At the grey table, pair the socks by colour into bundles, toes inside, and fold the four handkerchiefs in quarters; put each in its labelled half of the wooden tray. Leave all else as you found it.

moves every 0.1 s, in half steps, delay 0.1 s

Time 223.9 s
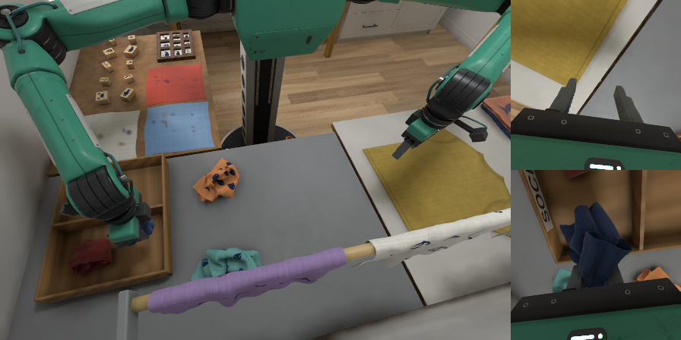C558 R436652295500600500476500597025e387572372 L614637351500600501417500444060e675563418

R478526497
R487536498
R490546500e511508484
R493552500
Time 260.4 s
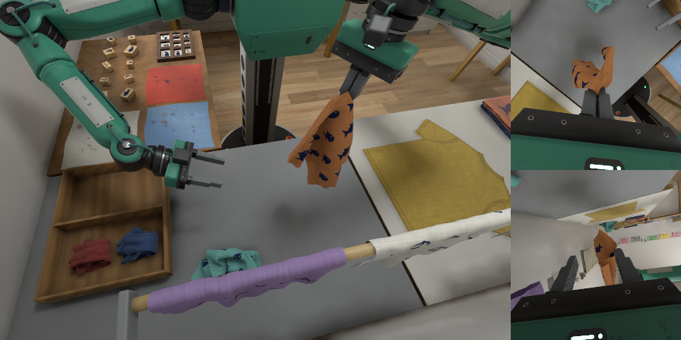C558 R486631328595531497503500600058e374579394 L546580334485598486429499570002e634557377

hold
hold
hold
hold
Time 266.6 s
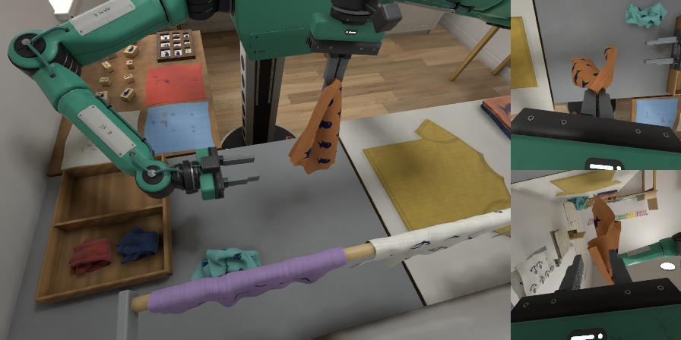C558 R507618324597510524476500597040e388585373 L541580343499598480400500502002e628548376

R512496501499500497497 L495498511500474500500e492460509
R512494501 L496498512500474500500e491470506
R512494501 L496498512500474500500e487484501
R513494502 L495498511500474500500
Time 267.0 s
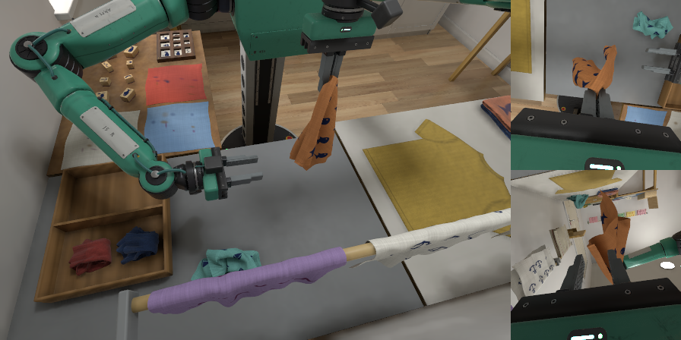C558 R508617324597509524476500597037e389586372 L539580345504598480402500482002e626541377

R513494502500500500497 L495498511500474500500
R513494502 L495498511500474500500
R513496502 L496498509500476500500
L499498509500486500500
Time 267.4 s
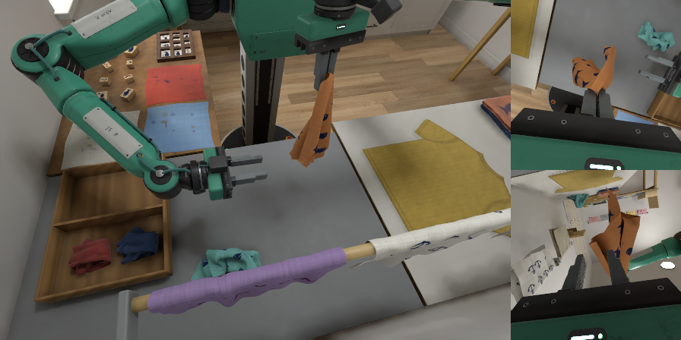C558 R511616324597509524476500597034e390586370 L538580347508598481408500460002e623539377

R503498502 L501498506
hold
hold
hold
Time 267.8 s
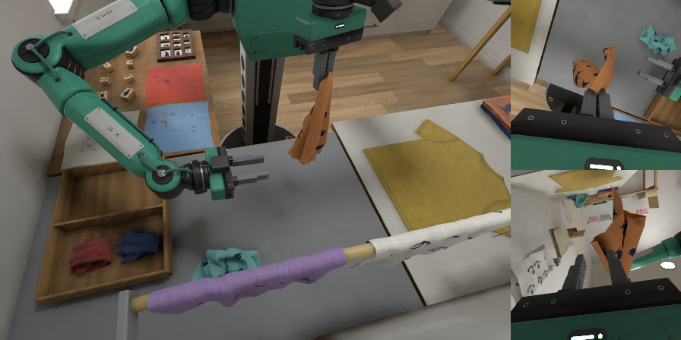C558 R512616324597509524476500597034e390586370 L537580347509598482410500457002e622538377

hold
hold
L503498502
hold
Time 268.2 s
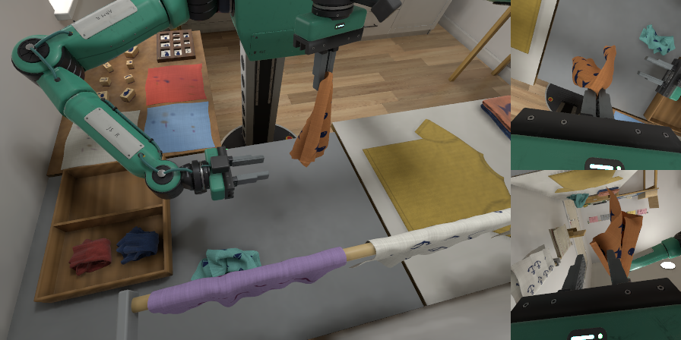C558 R512616324597509524476500597034e390586370 L537580347509598482410500457002e622538377

hold
hold
hold
hold
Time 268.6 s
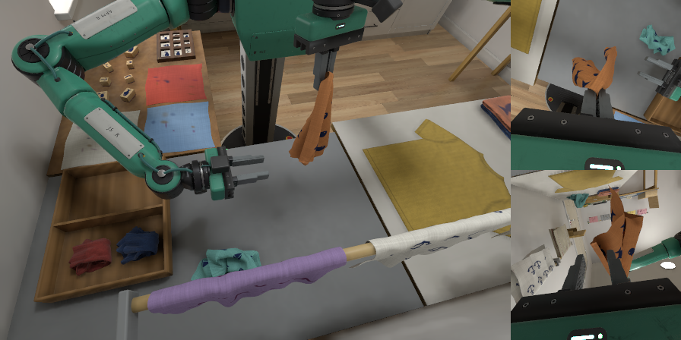C558 R512616324597509524476500597034e390586370 L538580347509598482410500457002e622538377

hold
hold
hold
hold
hold
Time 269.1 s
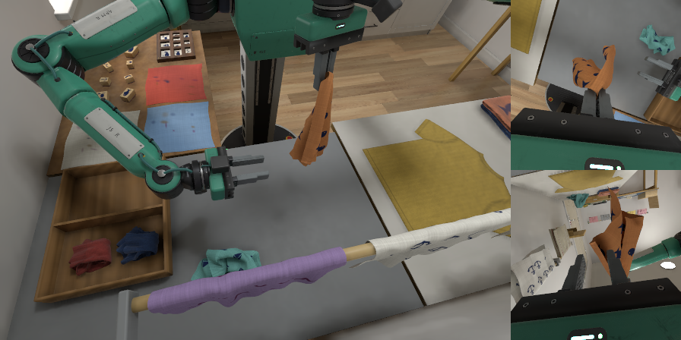C558 R512616324597509524476500597034e390586370 L538580347509598482410500457002e622538377

hold
L502498504
hold
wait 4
R524496507500512500500e501496498
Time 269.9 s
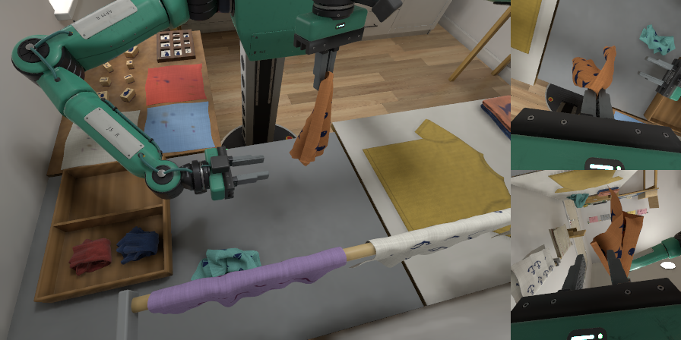C558 R512616324597509524476500597034e390586370 L538580347509598482410500457002e622538377

R545494512500522500500
R549494514500522500500
R543496512500520500500
R539496510500516500500
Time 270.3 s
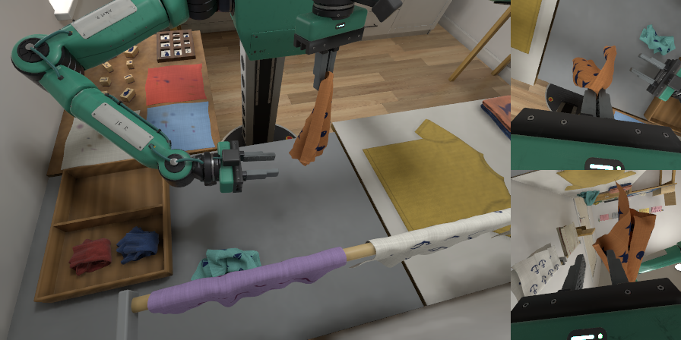C558 R519616325599509512488500599034e390586370 L538580347509598482410500457002e622538377

R536498508500512500500
R534498507498508499500
R532498507
R530498506499502502500
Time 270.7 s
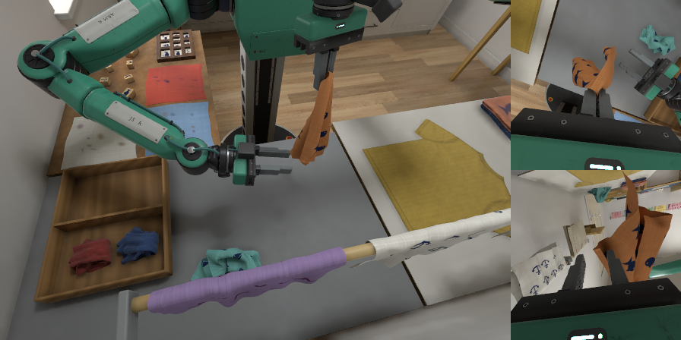C558 R527615327600509502498500600034e392589369 L538580347509598482410500457002e622538377

R527496504499504502500
R525498503500504500500
R525498503
R523498499
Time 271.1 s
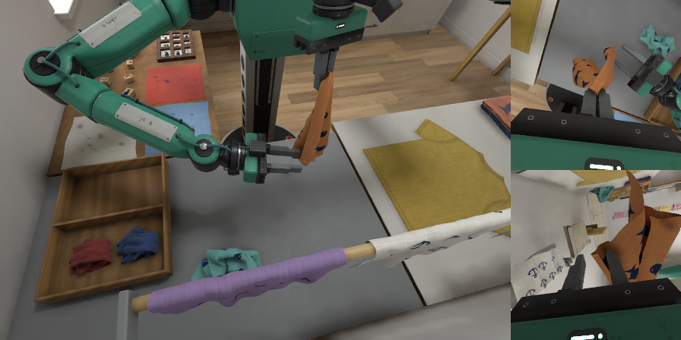C558 R532615327600509500500500600034e395591366 L538580347509598482410500457002e622538377

R518498498
R510498500
hold
hold
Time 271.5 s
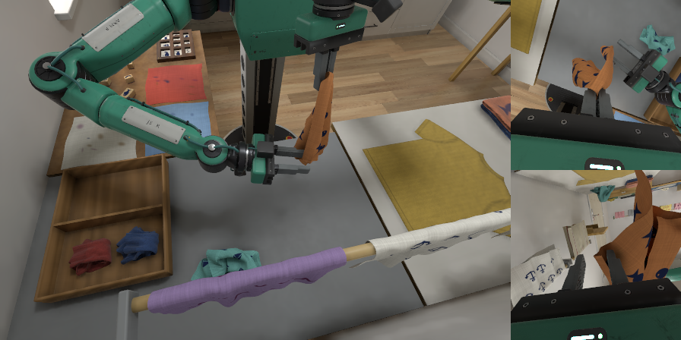C558 R537615327600509500500500600034e398591364 L538580347509598482410500457002e622538377

hold
hold
hold
hold
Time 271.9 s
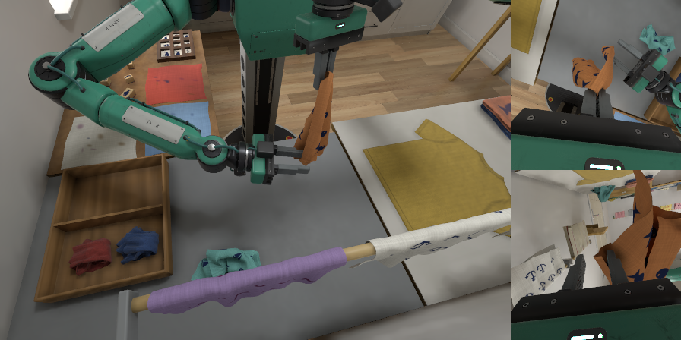C558 R537615327600509500500500600034e398591364 L538580347509598482410500457002e622538377

hold
hold
R505496503500500500494
R508494503500500500488
hold
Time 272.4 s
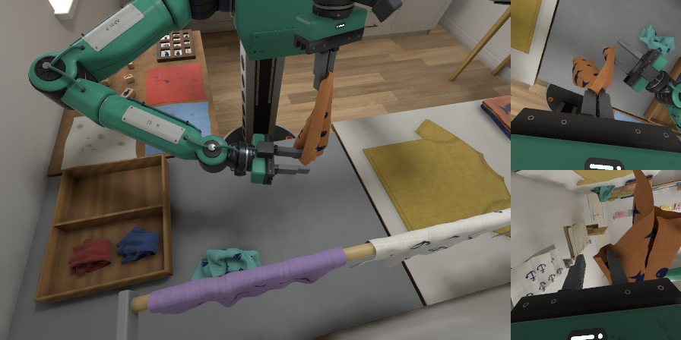C558 R537615327600509499501500600029e398591364 L538580347509598482410500457002e622538377

R503498502
R503498502500500500494
hold
hold
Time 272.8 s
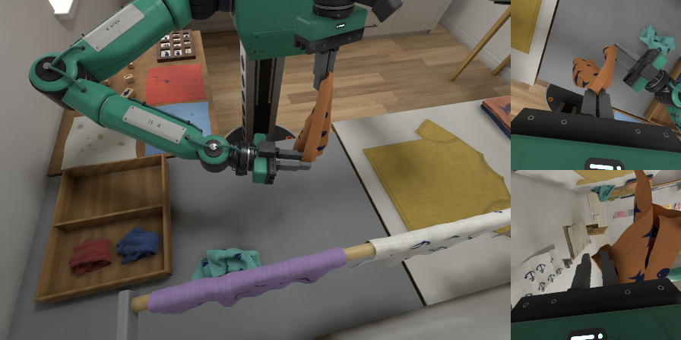C558 R538615327600509500501500600016e398591363 L538580347509598482410500457002e622538377

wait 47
R501498503499500502492
hold
R503496502
R503496502500500500497
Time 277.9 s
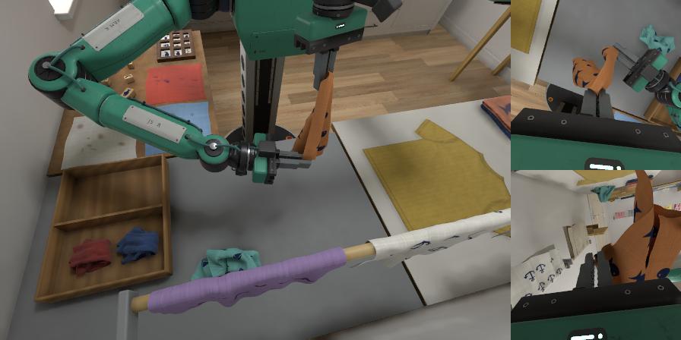C558 R537615327600509499501500600006e398591363 L538580347509598482410500457002e622538377

hold
R501498503500500500506
hold
R502498504500500500494
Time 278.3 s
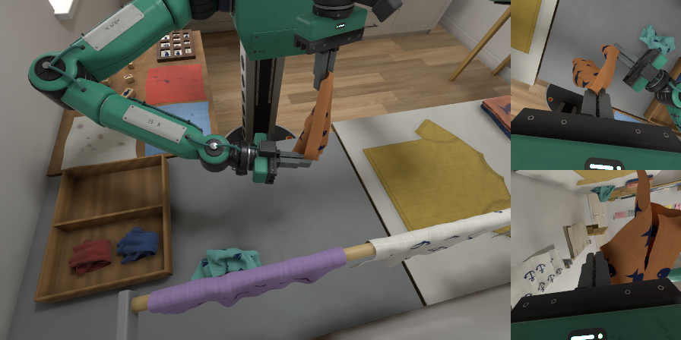C558 R538615327600509499501500600006e398591363 L538580347509598482410500457002e622538377

hold
hold
hold
hold
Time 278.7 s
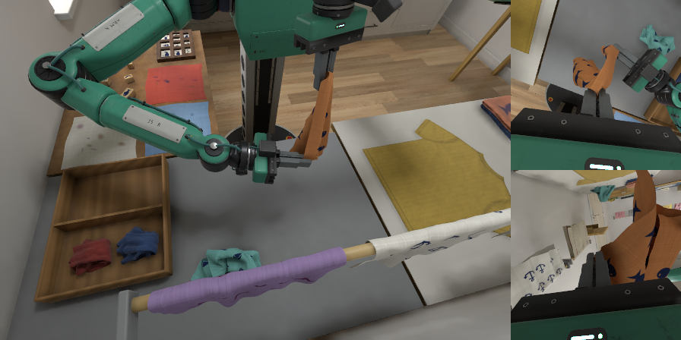C558 R538615327600509499501500600002e398591363 L538580347509598482410500457002e622538377

hold
hold
hold
R486496503500498514500 L512506501502514501500
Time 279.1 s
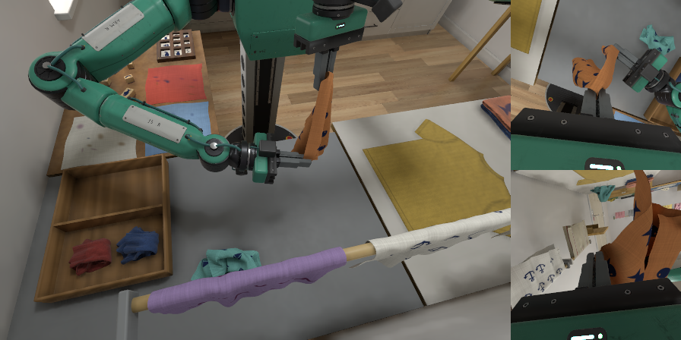C558 R538615327600509499501500600002e398591363 L538580347509598482410500457002e622538377

R469494503500496529500e492396490 L520512499502528501500
R464492502501494534500 L526514498502532501500
R467490502499494536500 L526516501502532501500
R471490504499494536500 L524516500502532501500
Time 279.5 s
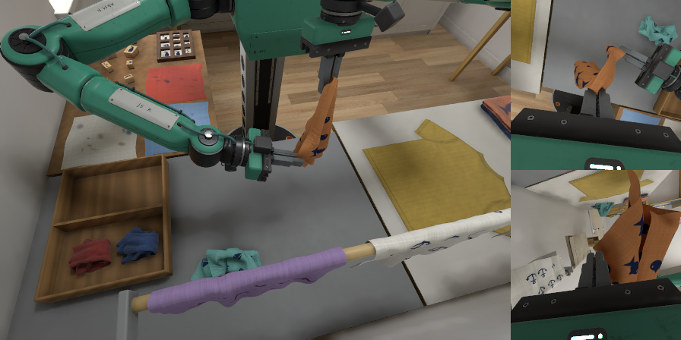C558 R532614327597526502498500600002e397574362 L541582347505598482404500473002e627542378

R472490505499494536500 L524516497502534501500
R475490505499494536500 L524518497503534499500
R479488505498494535500 L524518500503532499500
R481488506497494537500e532414503 L526518498502532501500
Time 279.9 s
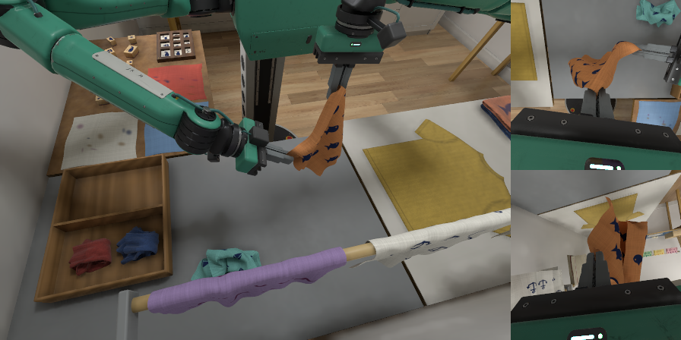C558 R526613327586551506493499600002e400550362 L546587346500599483400500499002e634548379

R482486509497494537500e535426502 L526520498502534501500
R482486509498496535500e535436502 L526520498501534498500
R484486509498496535500e536444501 L526520498501532498500
R486486510498494535500e540450498 L524522500503532499500
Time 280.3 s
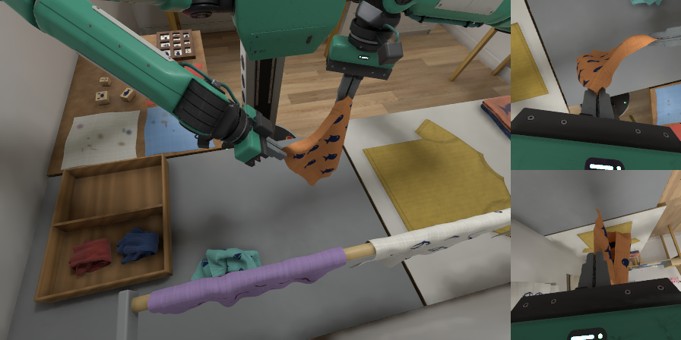C558 R521610328569572507490500599002e406533364 L551591345496599485403500524002e640553381

R489486509495494535500e541456497 L523520499503532499500
R492486509495494535500e541462494 L523518499501530498500
R492488509496494534500e543468491 L522518500501530498500
R492488509496494534500e544472489 L519518501501530498500
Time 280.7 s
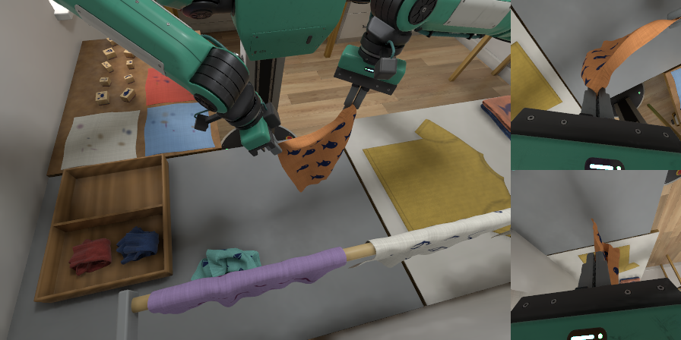C558 R518608330547588507485500599002e415523364 L556596344494599488412500547002e645558383

R492488509495494535500e545476487 L516518501503530499500
R494488508493494534500e548480487 L516516501504530498500
R494488508493494534500e549484485 L517516500502530497500
R496488509493492534500e551488482 L516516501502528497500
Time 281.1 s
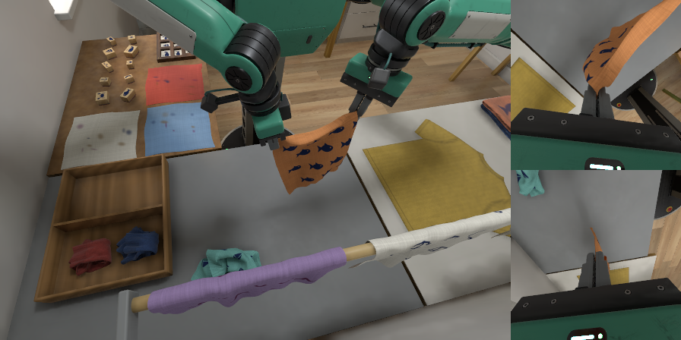C558 R516606331522598504481500598002e424516363 L560600344492599492425499566002e648562385

R497490508495494533500e550490481 L513514502501526498500
R498494506496496519500e533496487 L508508503501516498500
R499498504498498506500
hold
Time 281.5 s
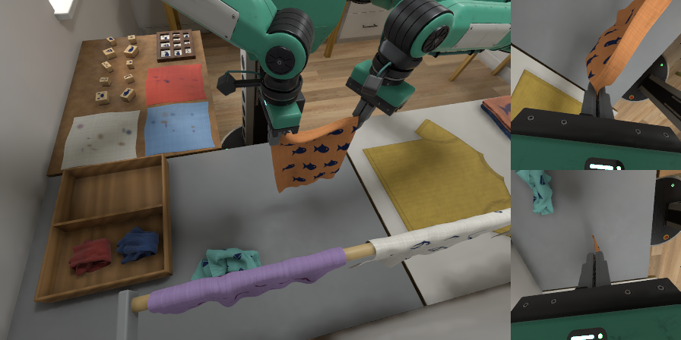C558 R515604332500600500477500597002e433514361 L563604344493600495438499579002e649565386

R499498502
hold
hold
R501498503
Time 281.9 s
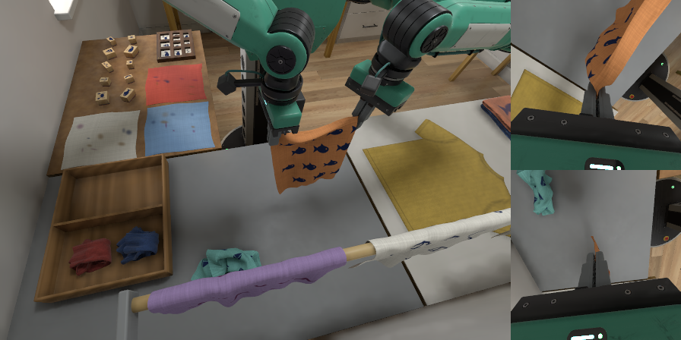C558 R515604332500600500477500597002e433514361 L563604344493600495438499579002e649564386

hold
hold
hold
hold
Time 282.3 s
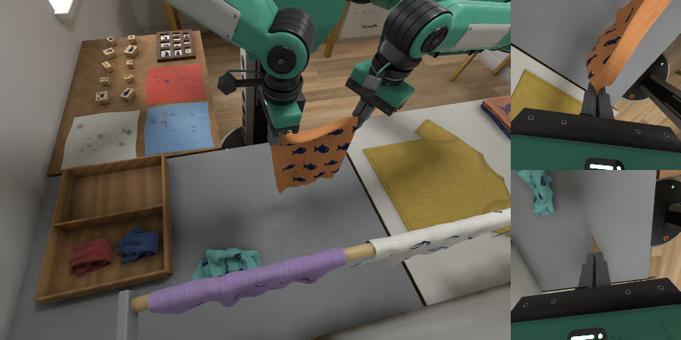C558 R515604332500600500477500597002e433514361 L563604344493600495438499579002e649564386

hold
hold
hold
hold
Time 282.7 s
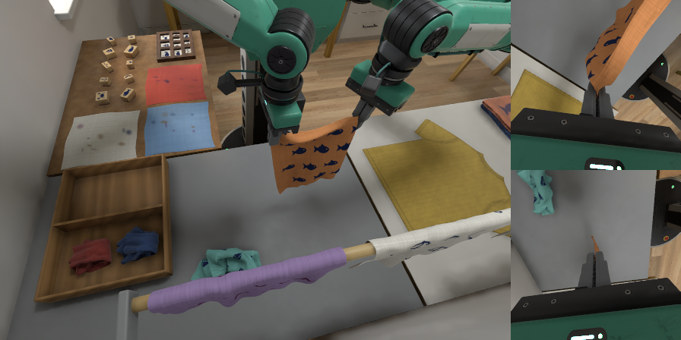C558 R515604332500600500477500597002e433514361 L563604344493600495438499579002e649564386

hold
R505502482500484500500e500528478 L497502508500502500500
R511506464500470500500e501550464 L491506513
R513508456500466500500e509546465 L488506514500504500500
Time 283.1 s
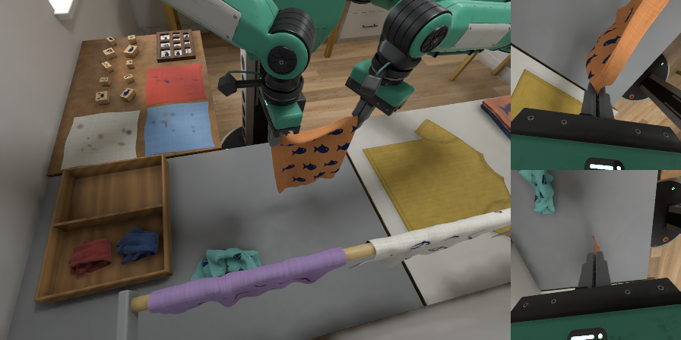C558 R515604332500600500475500597002e433516359 L563604344493600495438499579002e649565386

R515506457500466500500e518530474 L490506515
R516504463500464500500 L490504518
R518504466497464501500 L490504518499502502500
R517506468497466501500 L490506515499504502500
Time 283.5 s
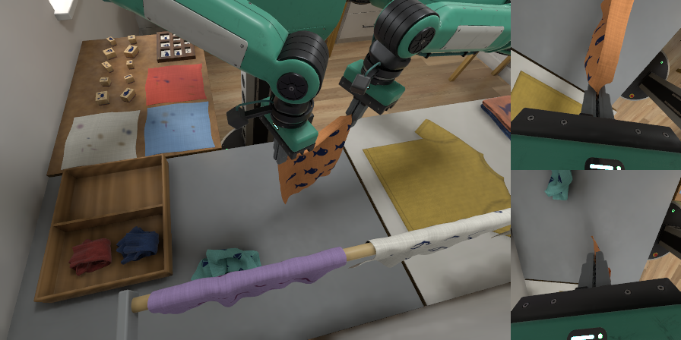C558 R519606322500600501451499587002e435523353 L561606347493600496440499580002e648565385

R520506468500466500500 L490506515500504500500
R524506468500466500500 L490506515
R530506470500466500500 L491506513500502500500
R537506474500464500500 L490504515500502500500
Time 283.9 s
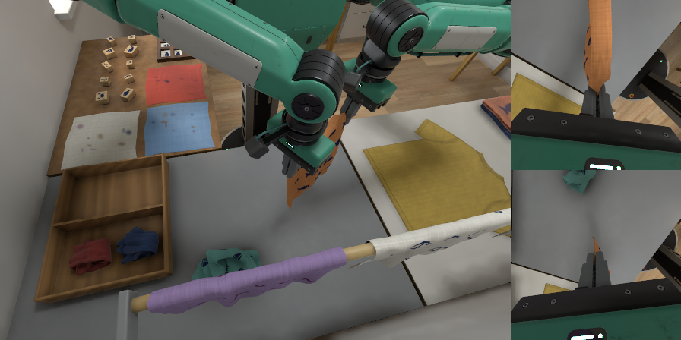C558 R524607313500600500427499568002e440528349 L558607350492600495442499581002e648566385

R542506478498464499500e545516480 L490504515500502500500
R544504482498466499500 L490506515500504500500
R543504486500466500500 L491506516
R542506492500466500500 L490504515500502500500
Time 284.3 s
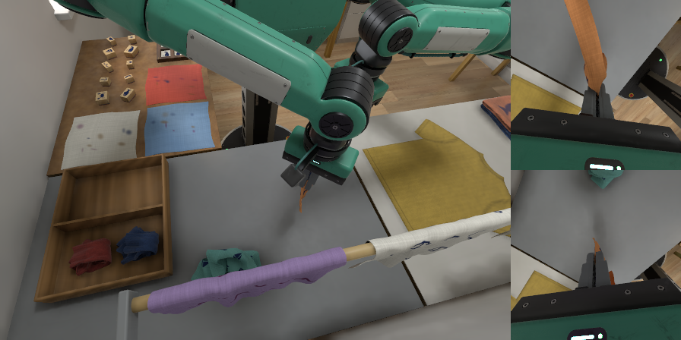C558 R533609308500600500411500546002e450531345 L556609353492600496444499583002e647567384

R543506498498466499500 L489504512500502500500
R544506503498466499500 L490506515
R545504505499466502500 L490506515500502500500
R548504504499464502500 L490504515500504500500
